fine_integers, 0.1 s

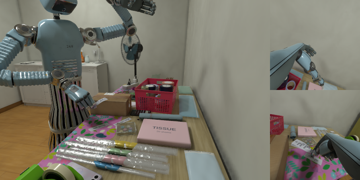R 397 62 109, -14 44 -89, 96 27 -2, 0, tips 18 80 126, 18 95 127, 7 71 70, -10 65 58, -22 62 51. L 441 366 628, 77 -40 -50, -44 -90 4, 108, tips 16 -23 126, 25 -155 127, 7 -155 127, -11 -156 122, -28 -156 103. Camera 1232 -193 454, -81 52 -29, 54 84 -1
39656,6217,10875,-16496,-21728,-3793,0,1848,7969,12617,1788,9467,12682,660,7150,7046,-999,6479,5778,-2177,6225,5127,44132,36558,62785,24538,-5467,14058,10800,1609,-2288,12635,2491,-15525,12730,653,-15509,12731,-1137,-15584,12244,-2797,-15570,10314

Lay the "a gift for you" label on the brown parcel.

37137,10914,12541,-15440,-21857,-3836,0,1710,8753,12334,1934,8615,12414,681,6965,6807,-997,6491,5759,-2096,6175,5151,44140,36631,62768,24535,-5461,14057,10800,1609,-2288,12635,2492,-15526,12730,654,-15508,12731,-1137,-15584,12244,-2798,-15569,10314
